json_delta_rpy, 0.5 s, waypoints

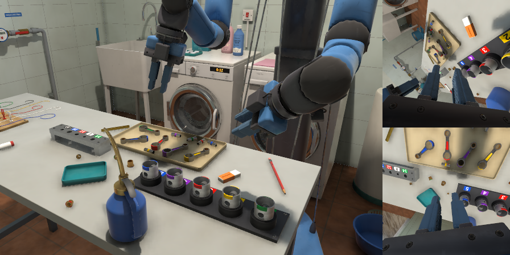R 490 -139 221, 19 -17 -97, -46 86 -24, 22. L 495 126 180, -19 -76 -62, 75 29 -60, 26. Base. Camera 1036 437 441, -70 -59 -40, -64 77 0

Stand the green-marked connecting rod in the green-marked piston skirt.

{"right": {"position": {"x": -33.9, "y": -39.1, "z": -31.2}, "rotation": {"roll": 2.3, "pitch": -3.2, "yaw": -36.9}}, "left": {"position": {"x": 19.9, "y": -61.2, "z": -8.5}, "rotation": {"roll": -6.4, "pitch": 16.6, "yaw": -2.1}}, "base": {"forward": 0.0, "left": 0.3, "turn_left": 0.0}}
